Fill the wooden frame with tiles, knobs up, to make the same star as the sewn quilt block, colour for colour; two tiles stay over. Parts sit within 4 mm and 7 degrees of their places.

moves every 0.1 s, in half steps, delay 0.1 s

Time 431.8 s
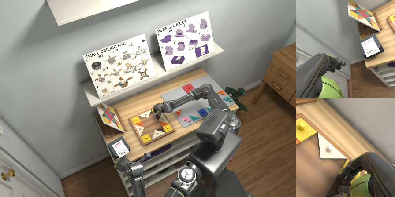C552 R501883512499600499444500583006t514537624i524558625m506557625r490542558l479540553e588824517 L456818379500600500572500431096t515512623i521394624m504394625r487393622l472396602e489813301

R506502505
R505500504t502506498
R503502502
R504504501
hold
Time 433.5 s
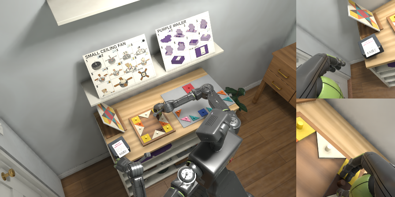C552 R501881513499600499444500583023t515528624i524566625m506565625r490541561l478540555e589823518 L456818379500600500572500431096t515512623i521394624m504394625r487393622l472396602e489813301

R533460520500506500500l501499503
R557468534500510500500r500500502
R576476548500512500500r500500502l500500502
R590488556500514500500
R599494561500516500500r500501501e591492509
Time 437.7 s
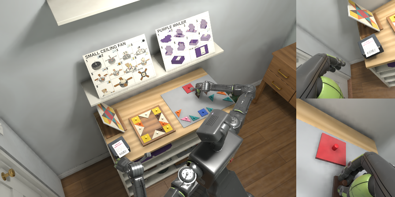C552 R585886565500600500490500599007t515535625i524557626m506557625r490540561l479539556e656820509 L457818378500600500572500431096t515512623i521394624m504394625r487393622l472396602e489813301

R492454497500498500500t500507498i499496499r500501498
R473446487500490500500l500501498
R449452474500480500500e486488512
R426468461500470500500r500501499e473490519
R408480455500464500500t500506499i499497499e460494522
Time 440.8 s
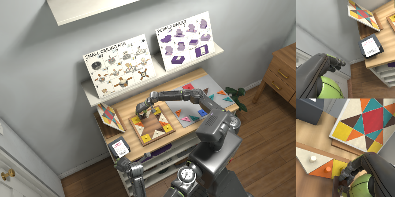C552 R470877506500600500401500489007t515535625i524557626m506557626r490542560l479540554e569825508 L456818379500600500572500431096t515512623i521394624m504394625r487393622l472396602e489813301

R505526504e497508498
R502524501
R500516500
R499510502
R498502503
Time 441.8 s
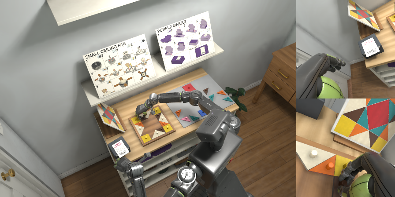C552 R469884507500600500401500489007t515535625i524556626m506557626r490542560l479540554e568828507 L457818378500600500572500431096t515512623i521394624m504394625r487393622l472396602e489813301

hold
Rt500507498i500498499m500498500
Rm500498499
Rt500504499i500499500m500499500
R503498500t500499500i499500500m500500499
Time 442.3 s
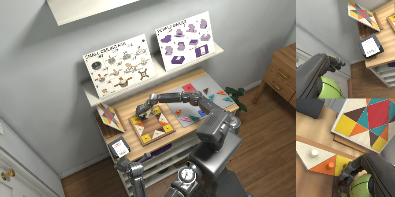C552 R469884507500600500401500489007t515535625i524556625m506556626r490542560l479540554e568828507 L457818378500600500572500431096t515512623i521394624m504394625r487393622l472396602e489813301

Rt500498500i499502500m500502500
Rt500496500i500504500m500504500
R503494500t500492500i500509500m500509500r500500502l500500501
R503488500m500507500l500500502
R504476501t500497500i500504500r500500503
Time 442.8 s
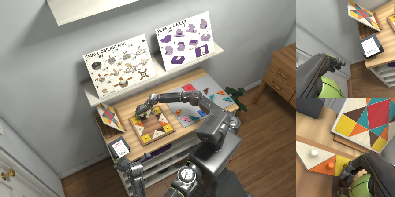C552 R469884507500600500401500489017t515530625i524561626m506561625r490541560l479540554e568828507 L456818379500600500572500431096t515512623i521394624m504394625r487393622l472396602e489813301

R507464500t500501499l500500502
R524458505500502500500r500500502
R551464509r499500502l500500502
R579472515498502499500
R599482518497504500500r500500502e596482546
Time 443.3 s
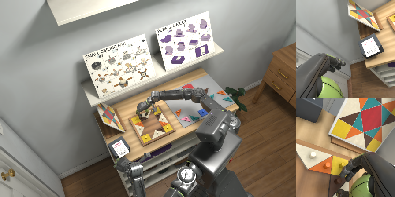C552 R474876508500600500400500490023t515528624i524565626m506565625r490541564l478540557e574824511 L456819378500600500572500431096t515512623i521394624m504394625r487393622l472396602e489813301

R611492519500504500500r500499501l500499501
R618496520500504500500
R623498521498504499500r500499501
R623498521498504499500l501500501
R620502521498504499500
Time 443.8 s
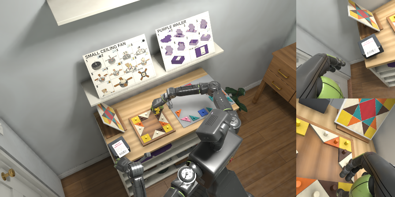C552 R504873513500600500400500494023t515528624i524565626m506565625r490540566l478539559e603821521 L457818379500600500572500430096t515512623i521394624m504394625r487393622l472396602e489813301

R615506520500504500500e609494495
R605510517
R592514515498502499500
R573522513498504499500
R553528510
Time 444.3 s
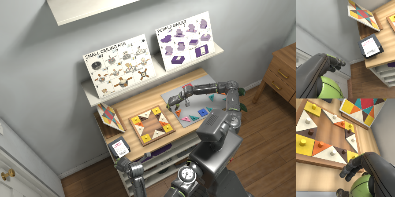C552 R533876518499600500400499497023t515528624i524565626m506565625r490540566l479539560e632821520 L457818379500600500572500431096t515512623i521394624m504394625r487393622l472396602e489812300

R531524506
R513510503
hold
hold
R500512500t500504501i500495500m500495500
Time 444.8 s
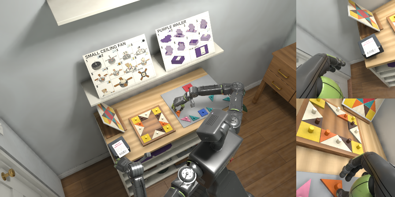C552 R540880520500600500400500499023t515528624i524565626m506565625r490540566l479539560e639822517 L457818379500600500572500431096t515512623i521394624m504394625r487393622l472396602e489812300

R502526501
R502528501t500505500i500494500m500494500
R502520501t500506500i500494500m500494500
R500510500t500506500i500494500m500494500
Rt500506500i500494500m500494500
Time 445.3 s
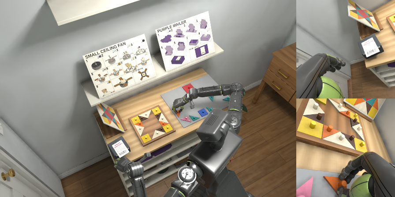C552 R540886520500600500400500499010t515534625i524558626m506558626r490540566l479539560e638824518 L457818379500600500572500431096t515512623i521394624m504394625r487393622l472396602e489812300

Rt500504499i500498499m500498499
R503504500t501509496i499497498m500497497r500500498l500500498
Rr500500497
Rt501509497m500497498r500500497l501500497
Rt501507498r500500497
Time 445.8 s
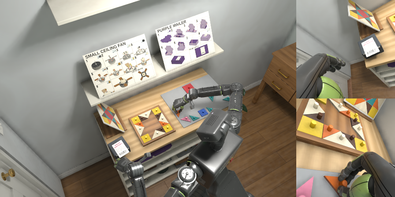C552 R540886520500600500400500499007t515535624i524556625m506557625r490540565l479540558e638824518 L457818379500600500572500430096t515512623i521394624m504394625r487393622l472396602e489812300

Rm500496499r500500497l501500498
R502498501r500500497l500500498
R498476499
R494452495r500501498l500501498
R477446480
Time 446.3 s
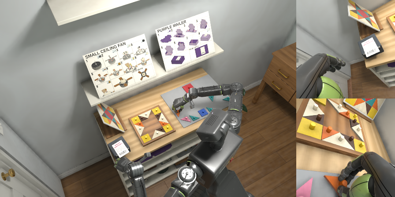C552 R539881520500600500400500499007t515535624i524556625m507557626r490540560l479540554e638822518 L457818379500600500572500431096t515512623i521394624m504394625r487393622l472396602e489812300

R460454464e463486512
R440468447r500501499e439488517
R427480434e424492517
R414488424
R408492420
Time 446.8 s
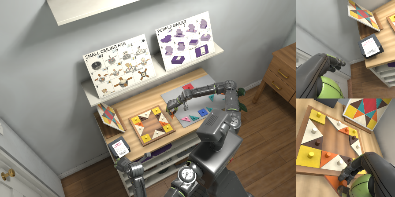C552 R525874507500600500400500499007t515535624i524556625m507557626r490541559l479541553e626820521 L457818379500600500572500431096t515512623i521394624m504394625r487393622l472396602e489813301

R406496415500502500500
R409500418
R414500422e389502483
R419502425e397498477
R429504435
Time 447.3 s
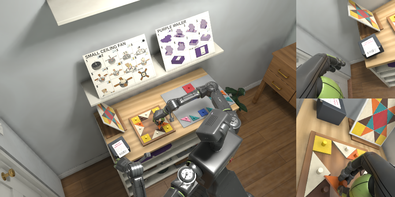C552 R498874483500600500400500499007t515535624i524556625m507557626r490541559l479541553e590821518 L456818379500600500572500431096t515512623i521394624m504394625r487393622l472396602e489813301

R441510445
R457512457
R472512471
R488508486
R498502496502500501500
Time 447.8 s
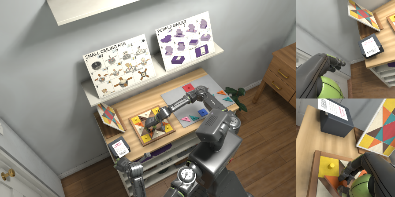C552 R487877473500600500400500500007t515535624i524556625m507557626r490541559l479541553e577824513 L456818378500600500572500431096t515512623i521394624m504394625r487393622l472396602e489813301

hold
hold
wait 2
R504498501
R506498502
hold
